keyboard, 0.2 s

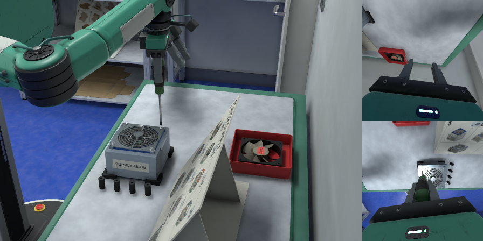R -60 524 1107, 1 100 0, -7 0 -100, 29. L 5 593 1362, 55 82 -17, 30 0 95, 50. Base. Camera 795, 0 52 86, 100 0 0

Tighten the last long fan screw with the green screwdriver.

R> a1 s1 q3 x29
